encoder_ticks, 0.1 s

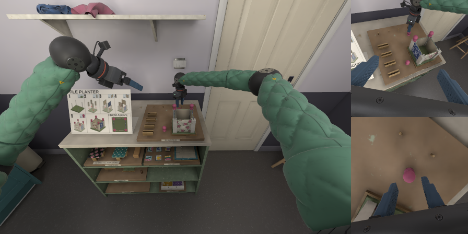R joints 94 30 -108 69 -81 77 3, 976 -214 97, 0 0 -100, 57 -82 0, 44. L joints 64 39 -37 130 -112 88 30, 676 77 411, 53 -53 -66, -69 -72 2, 110. Torso joints 700. Base. Camera 151 -16 622, 78 -15 -61, -19 -98 0
3120,2389,823,2835,1124,2919,2078,44,2774,2487,1621,3527,770,3055,2394,110,700,0,0,2048

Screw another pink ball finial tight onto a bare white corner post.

3115,2389,822,2833,1122,2915,2077,44,2774,2487,1621,3527,770,3055,2393,110,700,0,0,2048
